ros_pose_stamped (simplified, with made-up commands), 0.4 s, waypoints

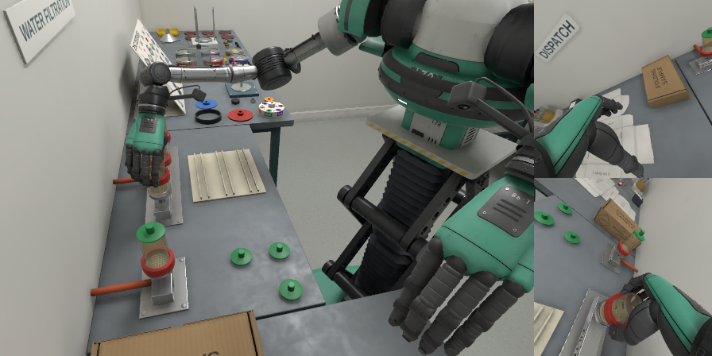R 554 -326 120, 9 -6 -99, 54 84 -1, 54, tips 15 12 124, 21 81 125, 4 81 126, -12 75 122, -27 78 109. L 440 270 287, 1 0 -100, -100 0 -1, 96, tips 15 12 123, 21 -106 124, 4 -106 125, -13 -107 122, -28 -104 102. Camera 714 330 585, -48 -64 -60, -82 57 3
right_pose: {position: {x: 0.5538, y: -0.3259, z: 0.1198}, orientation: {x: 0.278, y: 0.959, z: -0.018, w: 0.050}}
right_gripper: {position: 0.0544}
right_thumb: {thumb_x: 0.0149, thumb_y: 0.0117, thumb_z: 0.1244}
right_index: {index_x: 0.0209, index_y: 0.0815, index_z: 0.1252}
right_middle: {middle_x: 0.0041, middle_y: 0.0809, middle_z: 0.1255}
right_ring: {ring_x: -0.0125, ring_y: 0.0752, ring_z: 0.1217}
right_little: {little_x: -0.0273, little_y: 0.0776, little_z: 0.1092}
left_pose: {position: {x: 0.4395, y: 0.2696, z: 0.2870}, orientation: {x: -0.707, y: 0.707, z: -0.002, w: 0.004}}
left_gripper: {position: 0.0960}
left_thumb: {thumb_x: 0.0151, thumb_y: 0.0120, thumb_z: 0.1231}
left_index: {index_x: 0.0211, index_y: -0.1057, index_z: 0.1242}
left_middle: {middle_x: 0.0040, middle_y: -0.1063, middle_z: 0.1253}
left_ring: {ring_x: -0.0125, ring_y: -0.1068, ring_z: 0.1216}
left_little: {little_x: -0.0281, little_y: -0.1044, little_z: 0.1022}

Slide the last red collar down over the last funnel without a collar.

right_pose: {position: {x: 0.5545, y: -0.3256, z: 0.0935}, orientation: {x: 0.279, y: 0.959, z: -0.004, w: 0.044}}
right_gripper: {position: 0.0397}
right_thumb: {thumb_x: 0.0154, thumb_y: 0.0206, thumb_z: 0.1236}
right_index: {index_x: 0.0209, index_y: 0.0772, index_z: 0.1246}
right_middle: {middle_x: 0.0044, middle_y: 0.0775, middle_z: 0.1245}
right_ring: {ring_x: -0.0125, ring_y: 0.0756, ring_z: 0.1217}
right_little: {little_x: -0.0274, little_y: 0.0781, little_z: 0.1093}
left_pose: {position: {x: 0.4399, y: 0.2697, z: 0.2869}, orientation: {x: -0.707, y: 0.707, z: -0.002, w: 0.004}}
